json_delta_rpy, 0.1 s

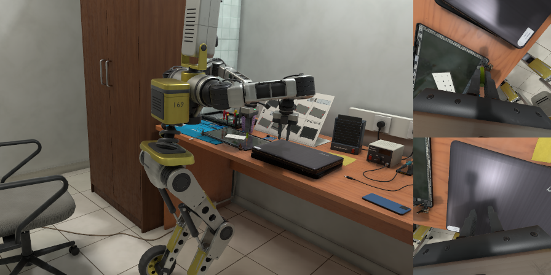R 459 -143 856, 4 4 -100, 62 -79 0, 26. L 374 26 860, -1 3 -100, -89 -46 0, 10. Base. Camera -671 -1324 1320, 49 82 -29, 86 -50 4

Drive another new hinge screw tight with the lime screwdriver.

{"left": {"position": {"x": 0.4, "y": -0.1, "z": 0.5}, "rotation": {"roll": -0.1, "pitch": -0.2, "yaw": 11.5}, "grip": 0.00}}
